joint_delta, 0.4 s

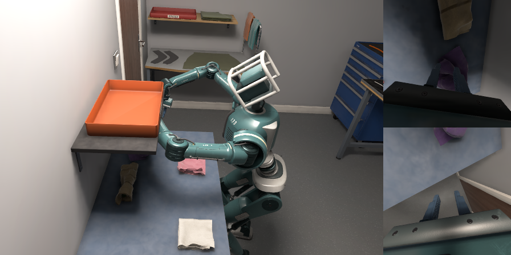R joints 115 36 -122 82 -74 69 -49, 572 -226 111, 18 1 -98, 98 -1 18, 35. L joints 100 24 -100 84 -94 75 -40, 569 89 93, 29 -2 -96, 94 -20 29, 31. Torso joints 254. Base. Camera 148 1209 1028, 13 -82 -56, -98 -19 6

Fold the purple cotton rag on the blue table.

L484451509368549545547500 B500500500
